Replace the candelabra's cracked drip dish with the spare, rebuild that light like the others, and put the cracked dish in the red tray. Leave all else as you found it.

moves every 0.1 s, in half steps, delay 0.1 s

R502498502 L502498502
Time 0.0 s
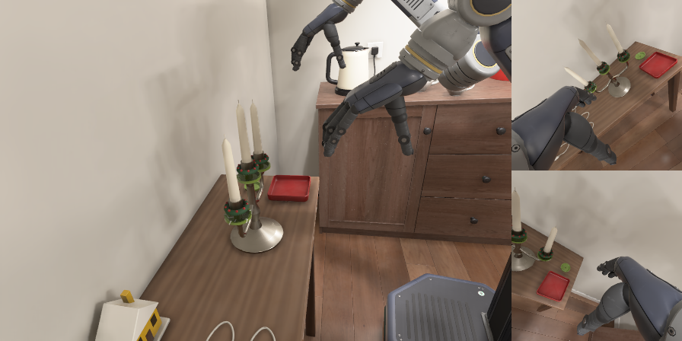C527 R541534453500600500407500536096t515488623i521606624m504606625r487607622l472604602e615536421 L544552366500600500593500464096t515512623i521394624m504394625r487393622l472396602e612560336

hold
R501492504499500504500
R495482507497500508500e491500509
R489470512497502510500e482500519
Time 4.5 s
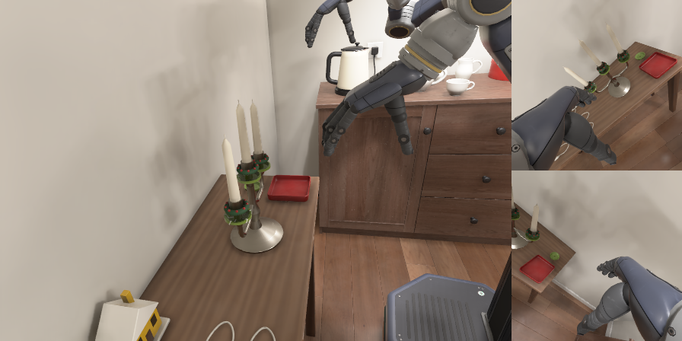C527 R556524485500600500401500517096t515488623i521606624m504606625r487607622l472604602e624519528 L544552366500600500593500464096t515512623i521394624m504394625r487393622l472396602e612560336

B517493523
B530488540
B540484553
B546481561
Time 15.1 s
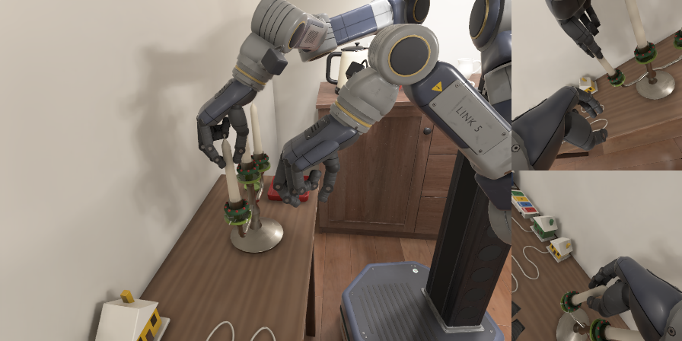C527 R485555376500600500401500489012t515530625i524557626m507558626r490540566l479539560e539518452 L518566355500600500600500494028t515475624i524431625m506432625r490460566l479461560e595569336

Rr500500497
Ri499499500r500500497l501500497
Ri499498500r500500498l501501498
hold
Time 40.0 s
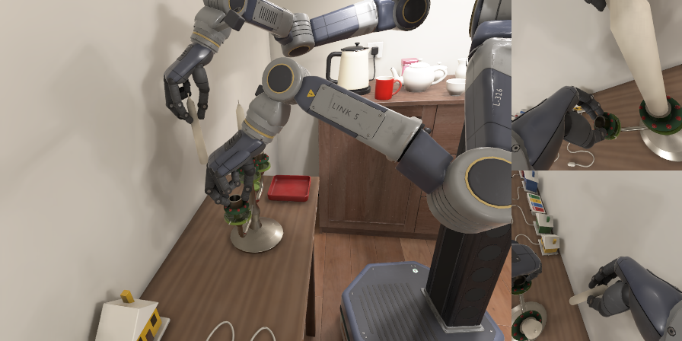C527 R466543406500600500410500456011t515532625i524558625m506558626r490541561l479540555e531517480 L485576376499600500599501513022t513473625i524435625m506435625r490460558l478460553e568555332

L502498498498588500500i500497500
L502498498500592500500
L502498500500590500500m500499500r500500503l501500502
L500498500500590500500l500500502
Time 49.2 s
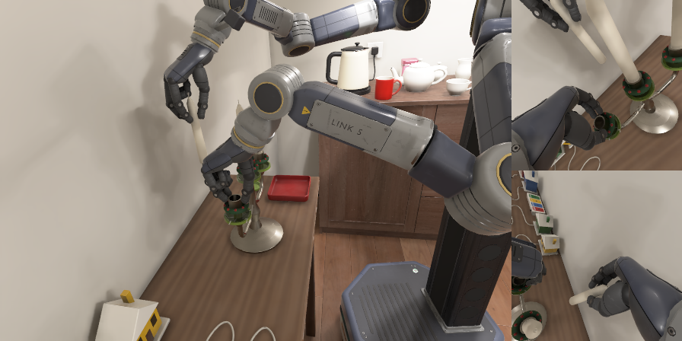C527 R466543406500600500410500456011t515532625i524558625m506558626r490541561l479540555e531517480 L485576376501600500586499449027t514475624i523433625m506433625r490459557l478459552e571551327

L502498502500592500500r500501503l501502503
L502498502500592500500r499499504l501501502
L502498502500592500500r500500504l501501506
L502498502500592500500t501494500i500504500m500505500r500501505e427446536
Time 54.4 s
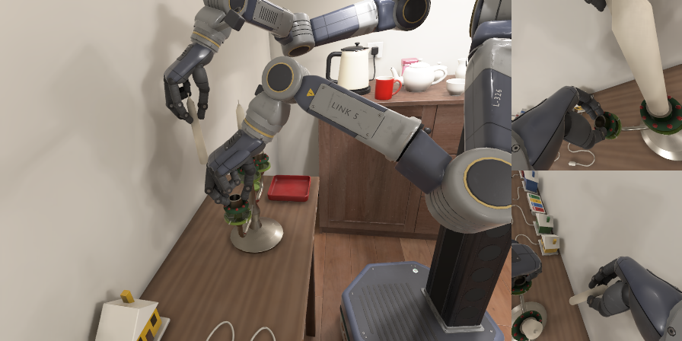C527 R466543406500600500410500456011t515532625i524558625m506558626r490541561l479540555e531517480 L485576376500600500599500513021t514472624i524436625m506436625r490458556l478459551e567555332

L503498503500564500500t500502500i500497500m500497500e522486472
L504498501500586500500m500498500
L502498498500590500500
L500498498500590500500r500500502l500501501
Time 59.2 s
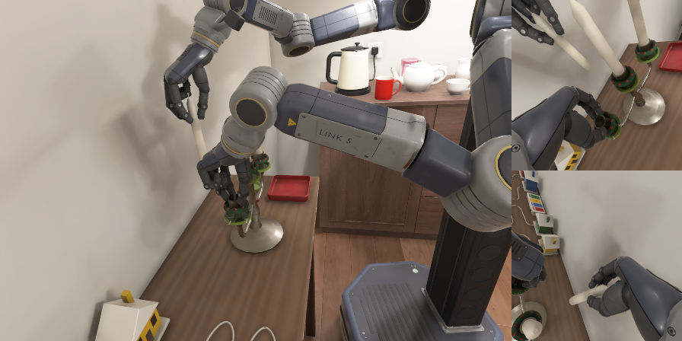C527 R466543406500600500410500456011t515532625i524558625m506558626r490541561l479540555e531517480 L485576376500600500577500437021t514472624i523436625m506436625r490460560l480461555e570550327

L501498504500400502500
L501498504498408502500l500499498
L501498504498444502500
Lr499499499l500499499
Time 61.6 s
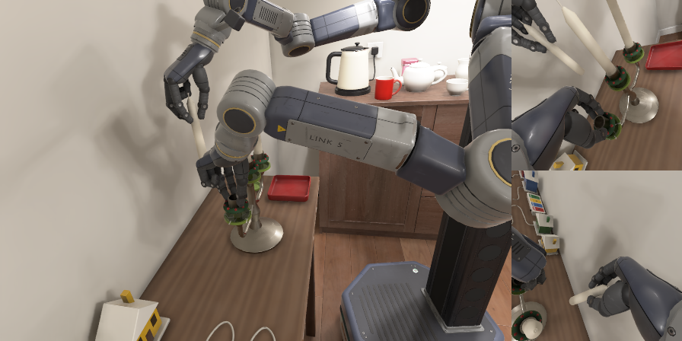C527 R466543406500600500410500456011t515532625i524558625m506558626r490541561l479540555e531517480 L485576376500600501559501419022t515472625i524436626m506435625r490460566l479461559e567547327

L503498503500424500500t501489497m500506498r500500497
L503498503500422502500r500500497l501499498
L502498502500422500500l500500498
L502498502500430500500r500500497l500500498e485508515
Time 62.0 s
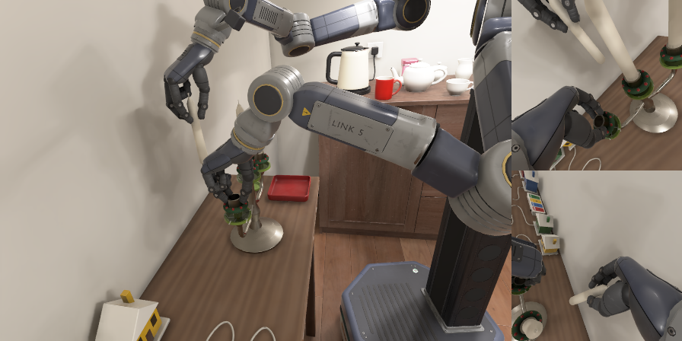C527 R466543406500600500410500456011t515532625i524558625m506558626r490541561l479540555e531517480 L485576376500600500592500461021t515470624i524435625m506435625r490460562l479461556e571551326

L502494502500458500500l500500498
L502490502r500499497l500499498
L502490500
L502492500
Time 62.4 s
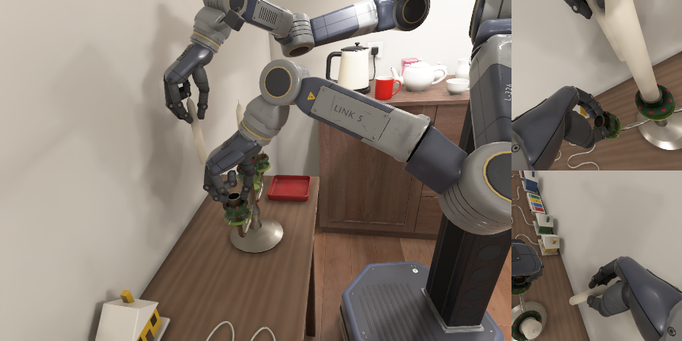C527 R466543406500600500410500456011t515532625i524558625m506558626r490541561l479540555e531517480 L485575376500600500600500493021t515470624i524435625m506435625r490460559l479460553e569552328

L502492502r499499499l500499499
L502492502
L503494503
Lr500499499l500499499
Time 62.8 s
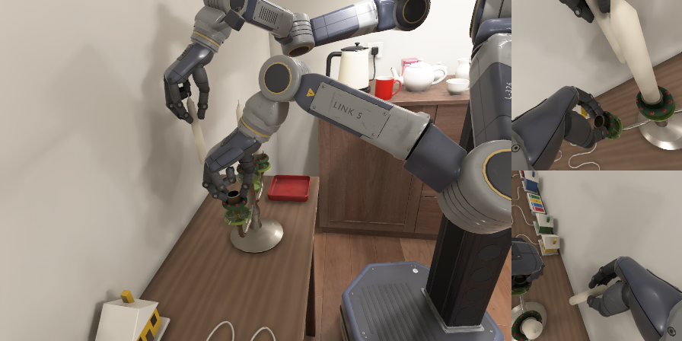C527 R466543406500600500410500456011t515532625i524558625m506558626r490541561l479540555e531517480 L485574376500600500600500493021t515470624i524435625m506435625r490459557l478459552e569551328

hold
hold
L502486500
L503474497
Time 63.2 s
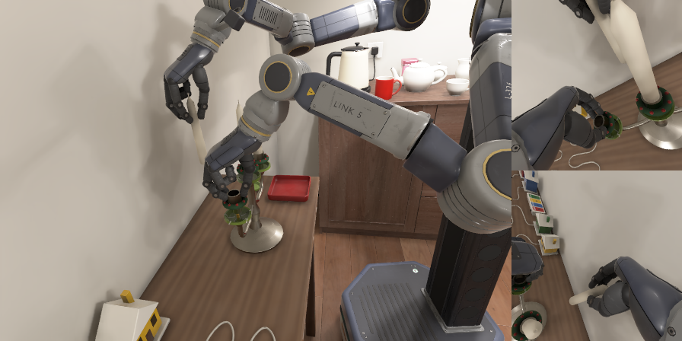C527 R466543406500600500410500456011t515532625i524558625m506558626r490541561l479540555e531517480 L485574376500600500600500493021t515470624i524435625m506435625r490458556l478458551e569551328

L507472485
L515480468
L521496447e537502479
L526514434e554510479
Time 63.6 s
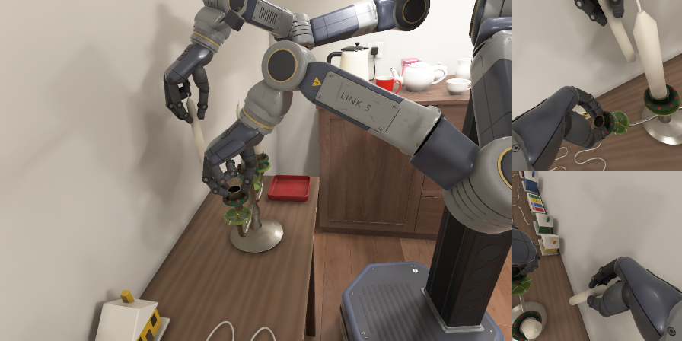C527 R466543406500600500410500456011t515532625i524558625m506558626r490541561l479540555e531517480 L487569371500600500600500493021t515470624i524435625m506435625r490458556l478458551e570549326

L526534434e560522488
L524552444e562532499
L521570459e555538510
L516582475e547540518
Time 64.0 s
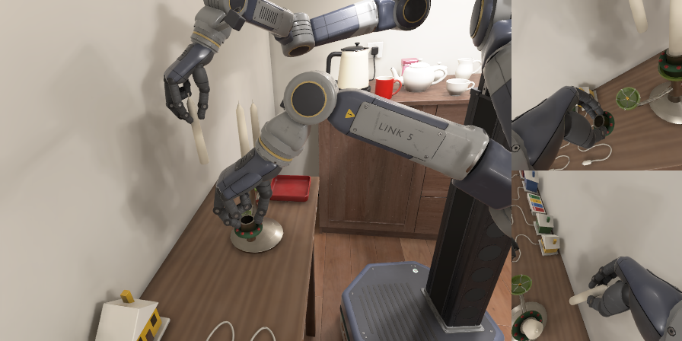C527 R466543406500600500410500456011t515532625i524558625m506558626r490541561l479540555e531517480 L492579357500600500600500493021t515470624i524435625m506435625r490458556l478458551e583554324

L508586491e536538524
L503584505e523534527
L500574510e513528525
L498560510e506520520
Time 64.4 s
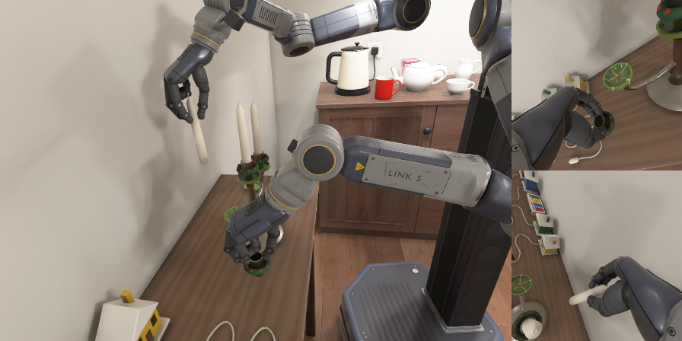C527 R466543406500600500410500456011t515532625i524558625m506558626r490541561l479540555e531517480 L493598355500600500600500493021t515470624i524435625m506435625r490458556l478458551e592563329

L499542506e503514515
L501528504e502510511
L502514502e501504504
Le498500500
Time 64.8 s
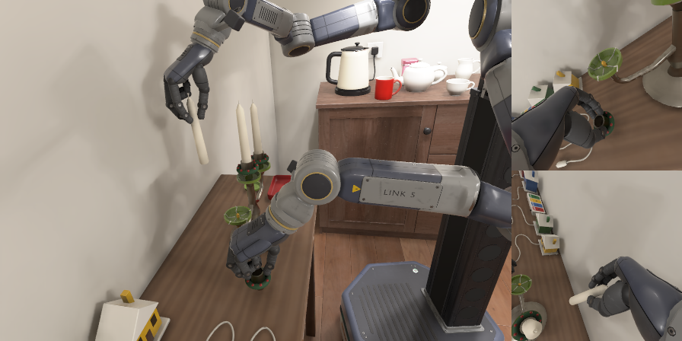C527 R466543406500600500410500456011t515532625i524558625m506558626r490541561l479540555e531517480 L493607356500600500600500493021t515470624i524435625m506435625r490458556l478458551e593566332

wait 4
L502496502
hold
hold
hold
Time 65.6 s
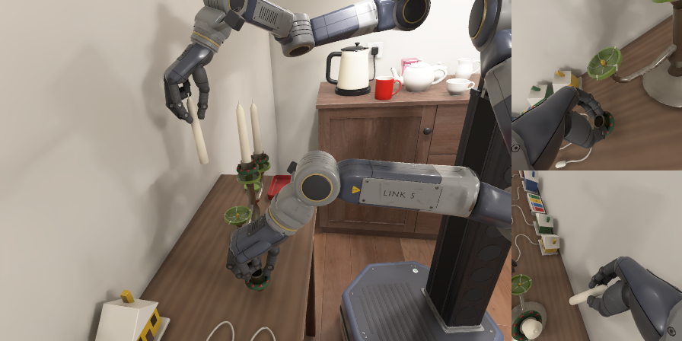C527 R466543406500600500410500456011t515532625i524558625m506558626r490541561l479540555e531517480 L493607356500600500600500493021t515470624i524435625m506435625r490458556l478458551e593566332

L502506500500498502500
L502514500
L504516501
L503512503
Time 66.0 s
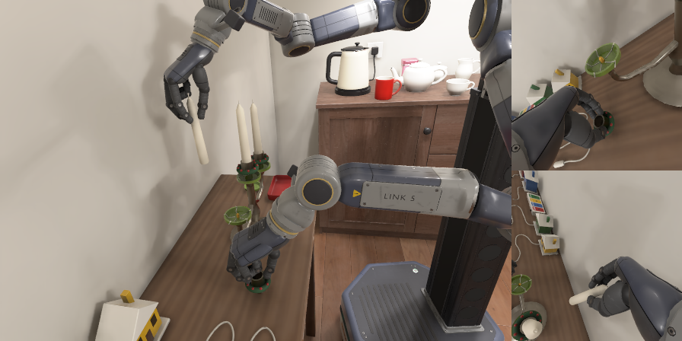C527 R466543406500600500410500456011t515532625i524558625m506558626r490541561l479540555e531517480 L493609356500600500600500494021t515470624i524435625m506435625r490458556l478458551e594567333

L502512502
L502510502t500492498i499505499m500505498r500499500
Lt500497500i500502500m500502500
Lt500501500i500499500m500499500r500501500
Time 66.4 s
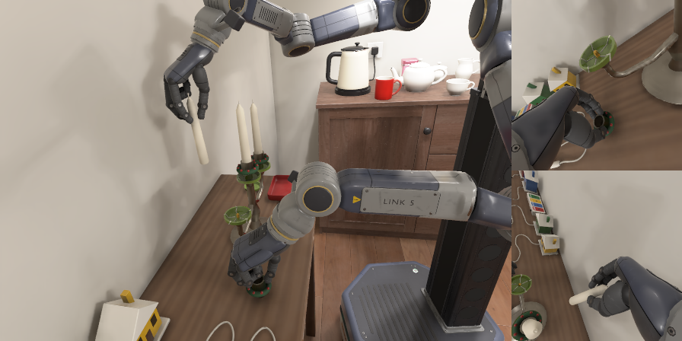C527 R466543406500600500410500456011t515532625i524558625m506558626r490541561l479540555e531517480 L493612356500600500600500494021t515471624i524435625m506435625r490457556l478458551e594568334

L502494500t500502500i500498500m500498500r500501500
L502492500t500503500i500496500m500496500
Lt500504500i500495500m500496500
Lt500505500i500495500m500495500r500500503l500502503
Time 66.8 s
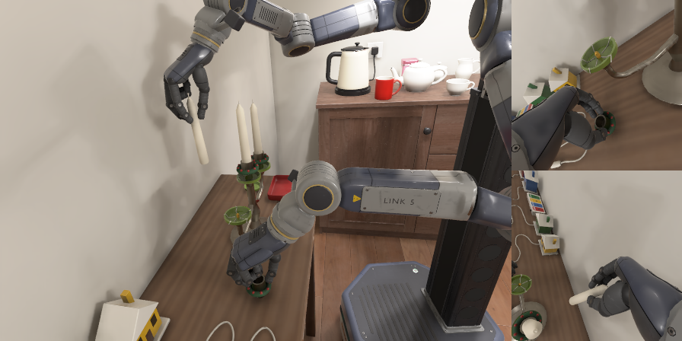C527 R466543406500600500410500456011t515532625i524558625m506558626r490541561l479540555e531517480 L493611356499600500600501494027t515474625i524432625m506431625r490458556l478458551e594568334

Lt500504500i500496500r500501504l500501503
Lt500503500r500501507l501502506
L502496500t500503500i500497500m500497500l501500503
L502486500t500511500i500490500m500489500r500500504l500500503
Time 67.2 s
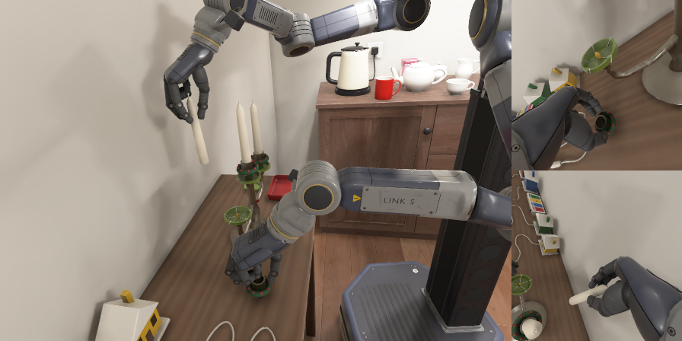C527 R466543406500600500410500456011t515532625i524558625m506558626r490541561l479540555e531517480 L493611356499600500600501494036t515479624i524427625m506427625r490459562l478460556e594568334

L502474502t500516500i500484500m500484500r500500502l500500502
L495464503t500514500r500500502
L489454506
L481440510l500500501e460470477
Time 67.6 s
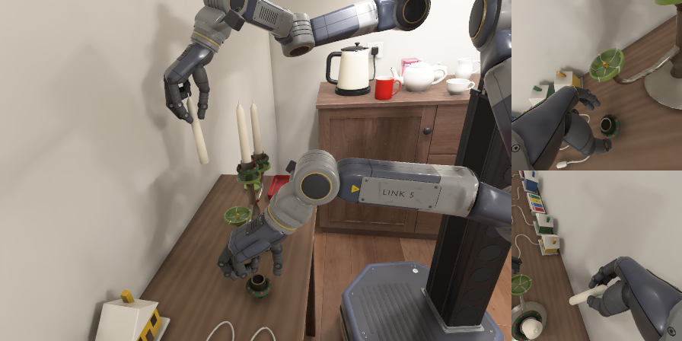C527 R466543406500600500410500456011t515532625i524558625m506558626r490541561l479540555e531517480 L491605356499600500600501494067t515494625i524412626m506412625r490459565l478460558e593567333

L476426515e450462475
L476414526l501501501e441460481
L480410537e437460487
L487418550e440464495
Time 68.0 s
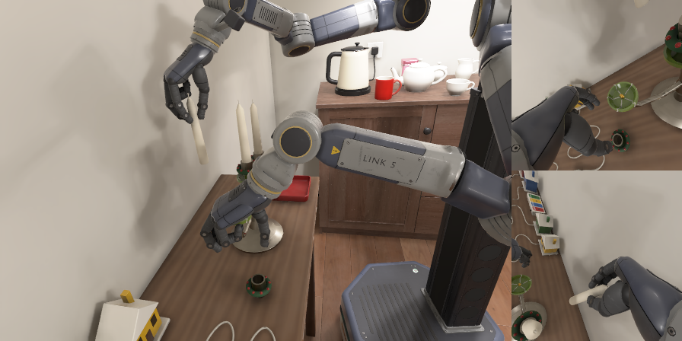C527 R466543406500600500410500456011t515532625i524558625m506558626r490541561l479540555e531517480 L486588360500600500600500494070t515496625i524411625m506411625r490459566l479461559e583559328

L495434562e444470503
L501460562
L505480554
L505500536
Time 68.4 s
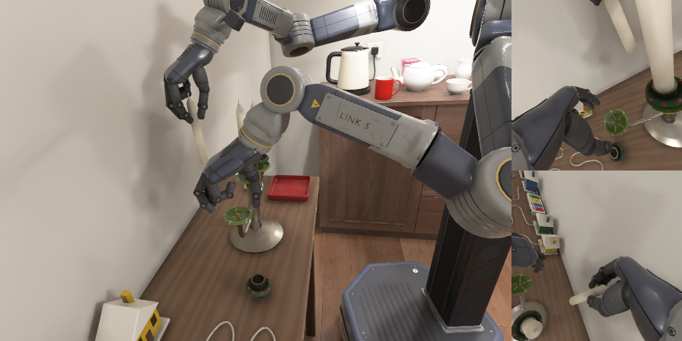C527 R466543406500600500410500456011t515532625i524558625m506558626r490541561l479540555e531517480 L485576373499600500600501494070t515496625i524411625m506411625r490459566l479461560e572553328

L504512519
hold
L502502502
hold
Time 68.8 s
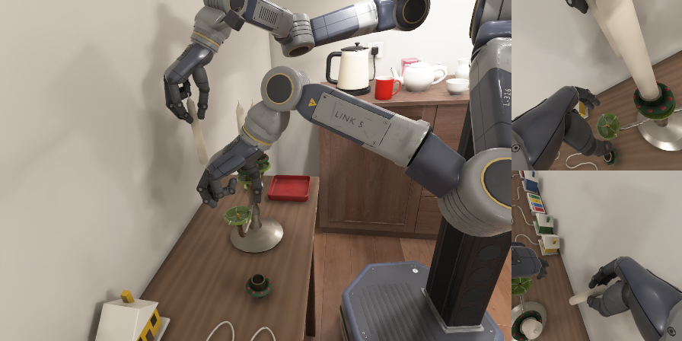C527 R466543406500600500410500456011t515532625i524558625m506558626r490541561l479540555e531517480 L485578376500600500600500494070t515496625i524411625m506411625r490459566l479461560e570554330

hold
L503508503
L503520503498500498500
L502526500
L502528500500500500500
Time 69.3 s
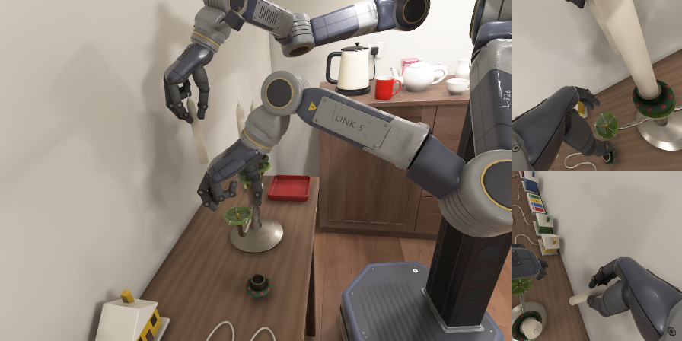C527 R466543406500600500410500456011t515532625i524558625m506558626r490541561l479540555e531517480 L485580376500600500600500494070t515496625i524411625m506411625r490459566l479461560e571555330

L502524500
L502518502
L502508502
hold
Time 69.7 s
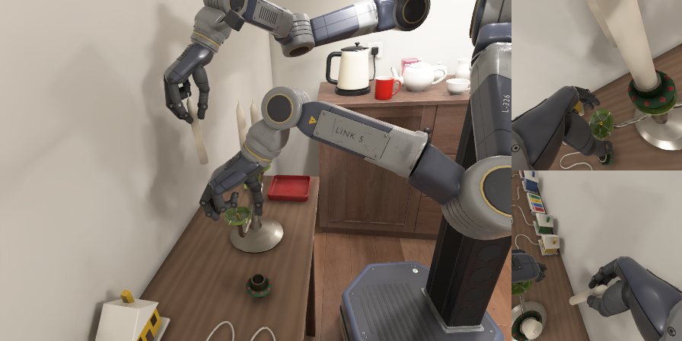C527 R466543406500600500410500456011t515532625i524558625m506558626r490541561l479540555e531517480 L485586376500600500600500494070t515496625i524411625m506411625r490459566l479461560e573558332

hold
Lt500492500i500508500m500505500
Lt500490500i500510500
Lt500496500i500504500m500505500
Lt500497500i500503500m500505500
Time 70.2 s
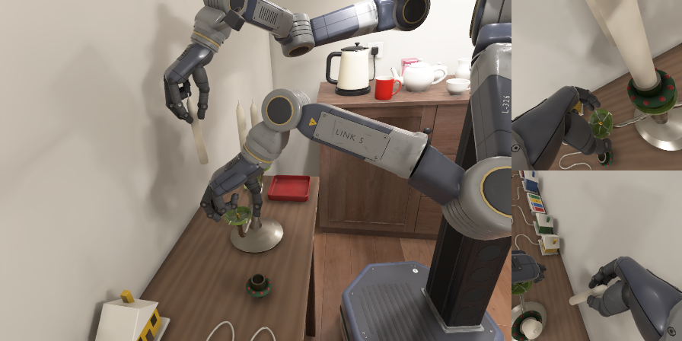C527 R466543406500600500410500456011t515532625i524558625m506558626r490541561l479540555e531517480 L485586376500600500600500494059t515490625i524418626m506415625r490459566l479461560e573558332

Lt500501500i500501500m500501500
Lt500496500i500504500m500501500r500500499l500500499
Lt500498500i500501500m500503500r500501500l500499500
Lt500497500i500502500m500502500
Lt501494499i499504499m500504499r500500499l500500499
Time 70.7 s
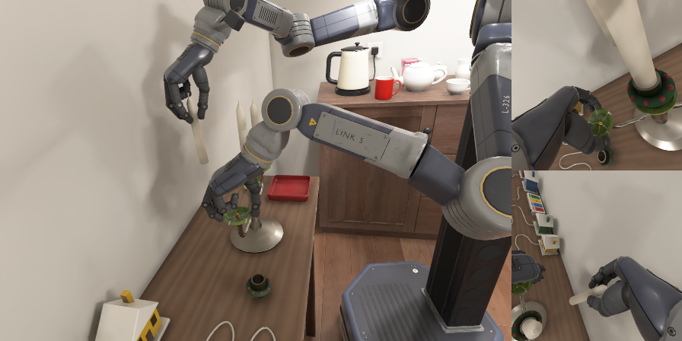C527 R466543406500600500410500456011t515532625i524558625m506558626r490541561l479540555e531517480 L485586376500600500600500494053t515487625i524421626m506419625r490460565l479461559e573558332

Lt501489499i499506499m500505499r500500497l500500497
hold
Lt500490499i500506500m500505499r500500497l501500497
Lt500492499i500505500m500504500r500500497l501499498
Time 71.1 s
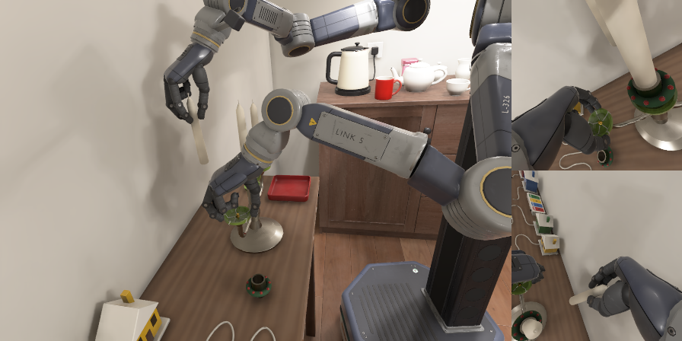C527 R466543406500600500410500456011t515532625i524558625m506558626r490541561l479540555e531517480 L485586376500600500600500494050t515486624i524422625m506420625r490460563l479460557e573558332

Lt500494500i500504500m500503500r500500497l500499498
Lt500496500i499503500r500499498l500500498
L504494501t500497500i499502500m500502500l500500499e497492495
L504484501t500497500m500501500r500499501l500500501
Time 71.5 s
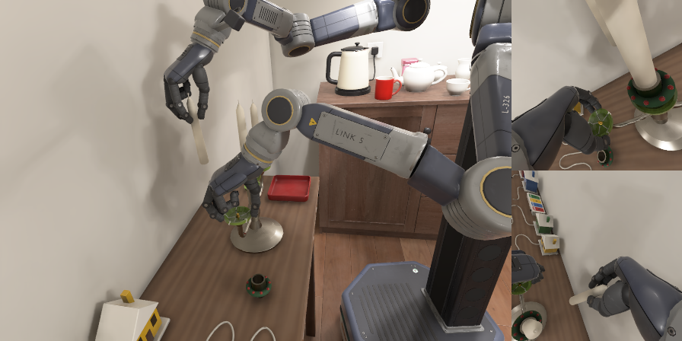C527 R466543406500600500410500456011t515532625i524558625m506558626r490541561l479540555e531517480 L485586376500600500600500494051t515487625i524422626m506420625r490460560l479460554e573558332

L505478503t500498500l500500502
L509476504r499500502l500501502
L523474507t500493499i500503499m500503499
L542474513t501489499i500506499m500505499r500499500l500500499
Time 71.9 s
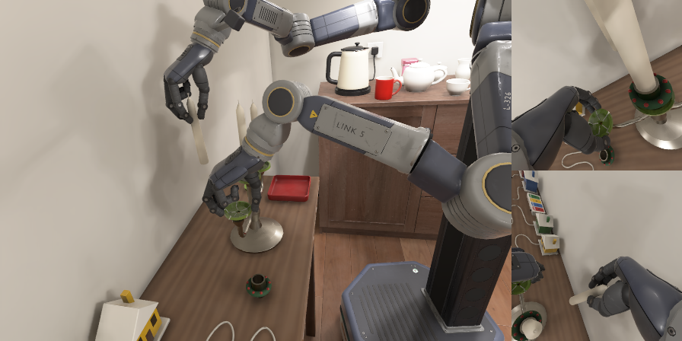C527 R466543406500600500410500456011t515532625i524558625m506558626r490541561l479540555e531517480 L486583376500600500600500494052t515487625i523422626m506420626r490459561l478460556e572556330

L561474521t501487498m500506498r500499497l501499498
L577476531i500507500m500506499l501499498e521508496
L588478537r500499497l501499498e523510499
L593482544i499507499r500499497l500499498e519516506
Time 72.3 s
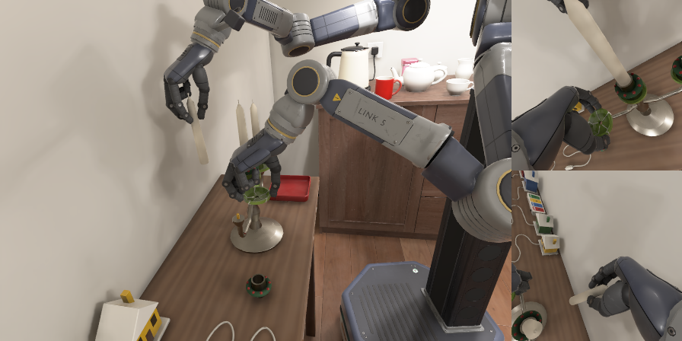C527 R466543406500600500410500456011t515532625i524558625m506558626r490541561l479540555e531517480 L498577381500600500600500494049t515486624i524422625m506421625r490459559l479459554e576558330

L590490556e510518512
L586500565e498520520
L576510575e483520531
L560522582e471520541
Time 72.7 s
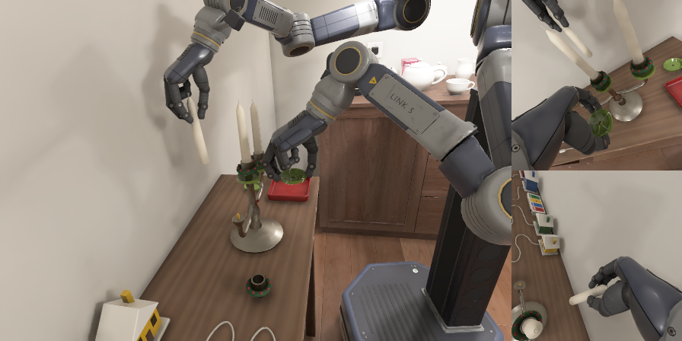C527 R466543406500600500410500456011t515532625i524558625m506558626r490541561l479540555e531517480 L517575392500600500600500494049t515486624i524423625m506421625r490458557l478459552e580562332

L544532589r500499499l500500499e461520551
L531538594e457520560
L517542596e457518567
L502546595e461516567
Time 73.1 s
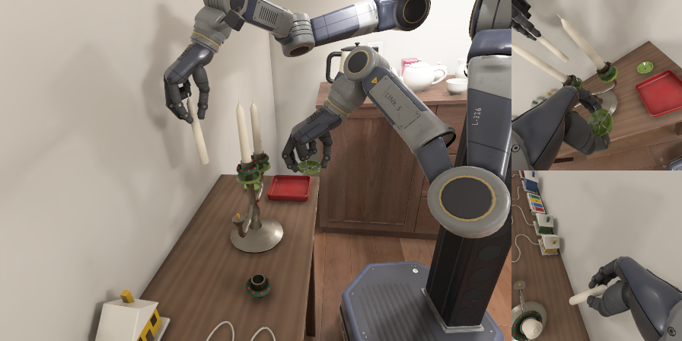C527 R466543406500600500410500456011t515532625i524558625m506558626r490541561l479540555e531517480 L527582412500600500600500494049t515486624i524423625m506421625r490457556l478458551e572567343

L491550592e466512566
L481550590e466506564
L475550587e467500560
L471552580e470496557
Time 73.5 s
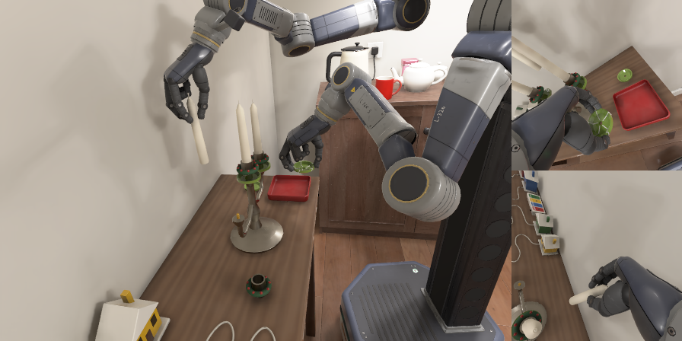C527 R466543406500600500410500456011t515532625i524558625m506558626r490541561l479540555e531517480 L525593432501600499600499494049t515486624i524423625m506421625r490457556l478459551e563569358

L469550569e475494550
L472544555e481494541
L480538539e488496526
L488532520
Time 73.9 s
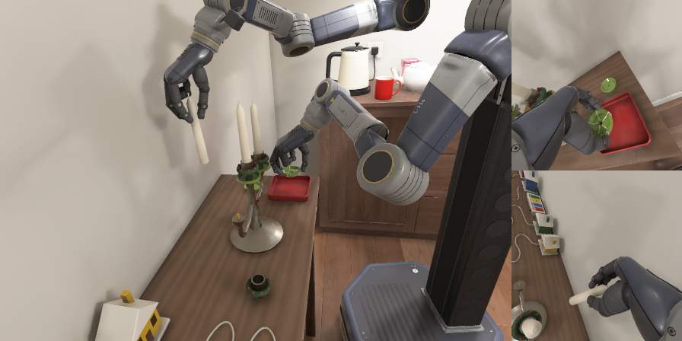C527 R466543406500600500410500456011t515532625i524558625m506558626r490541561l479540555e531517480 L518604447501600499600499494049t515486624i524423625m506421625r490457556l478459551e557568370

L496520507
L500508502
hold
hold
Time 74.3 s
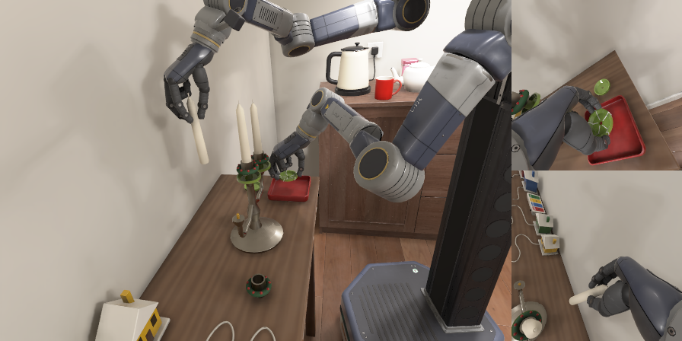C527 R466543406500600500410500456011t515532625i524558625m506558626r490541561l479540555e531517480 L517609450501600500600499494049t515486624i524423625m506421625r490457556l478459551e557568372

hold
hold
hold
L502500498
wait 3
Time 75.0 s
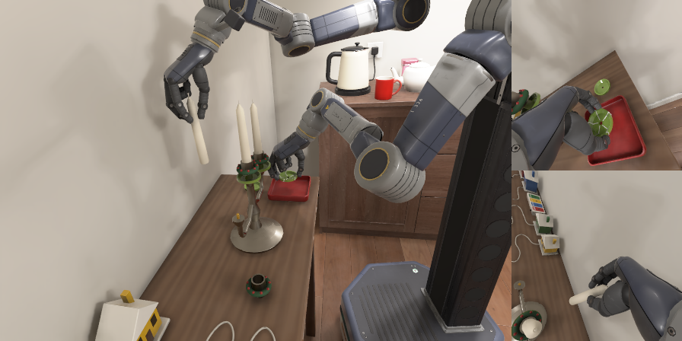C527 R466543406500600500410500456011t515532625i524558625m506558626r490541561l479540555e531517480 L516609450500600500600500494049t515486624i524423625m506421625r490457556l478459551e557569371

L503508497t500494500i500503500m500503500
L506518493t500499500i500501500m500501500
L506526493500500502500t500501500i500499500m500499500
L505530495
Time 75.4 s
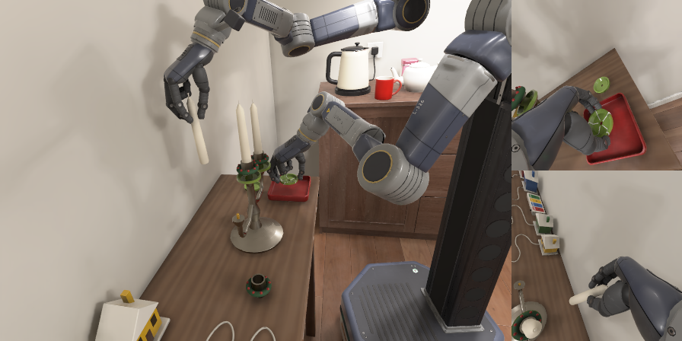C527 R466543406500600500410500456011t515532625i524558625m506558626r490541561l479540555e531517480 L517612449500600500600500494051t515488624i524422625m506421626r490457556l478459551e559569370

L503526497t500499500
L502520498i500501500m500501500
L502516500
L502512500t500504500i500496500m500496500
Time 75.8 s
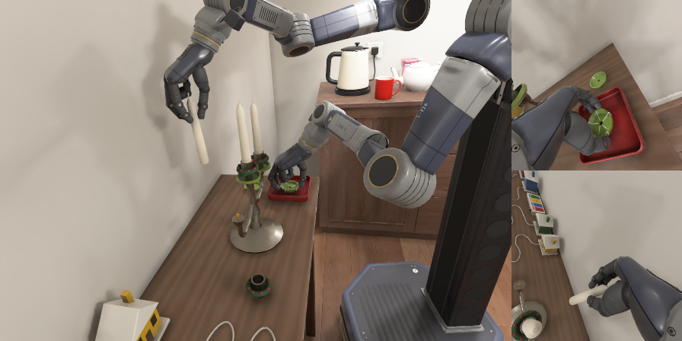C527 R466543406500600500410500456011t515532625i524558625m506558626r490541561l479540555e531517480 L517617448500600500600500494053t515488624i524421625m506420626r490457556l478459551e561571370

Lt500508500i499489500m500490500r500502503l500500503
L502498500r500503504l500501503
L502494500t500503500i500495500m500496500r500502506l501502506
L502494500
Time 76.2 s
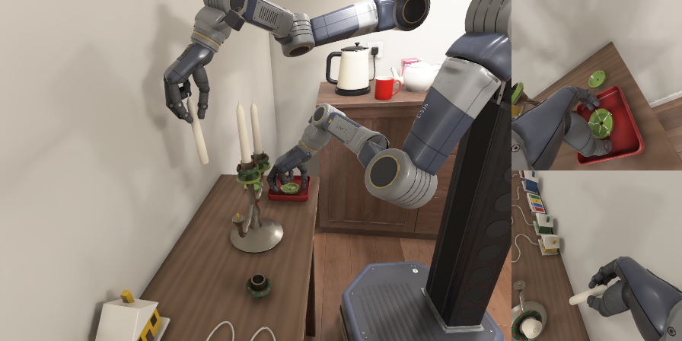C527 R466543406500600500410500456011t515532625i524558625m506558626r490541561l479540555e531517480 L517618448500600500600500494069t515495624i523411626m506411626r490459559l478459554e562571370

L502496500l500500503
Lr500500502l500500502
L502498500r500500502
Lr500500502
L502496500t500502500i500498500m500498500r500500502l501500501
L502488500e490494498
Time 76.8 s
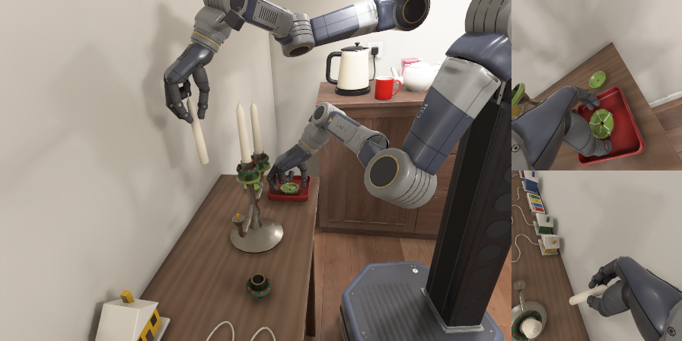C527 R466543406500600500410500456011t515532625i524558625m506558626r490541561l479540555e531517480 L517618448500600500600500494068t515495624i524411626m506411626r490460564l478461559e562571370

L502478500e488492498
L500472500e490492500
L502470500500498500500e489492504
L501466506500490500500
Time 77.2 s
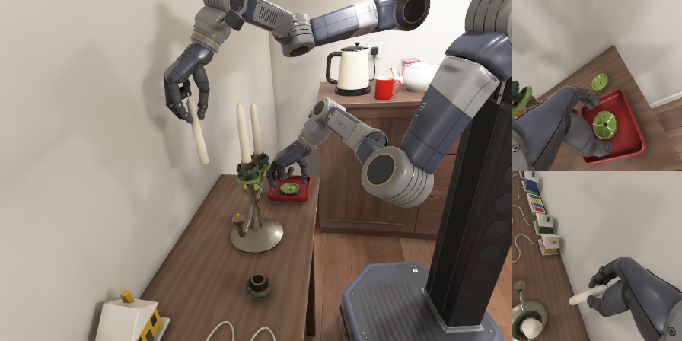C527 R466543406500600500410500456011t515532625i524558625m506558626r490541561l479540555e531517480 L517614448500600500600500494072t514496624i524410626m506409626r490460566l479461559e560570370

L495460513500480500500
L486460519500472500500
L477464524500468500500
L466476524500468500500
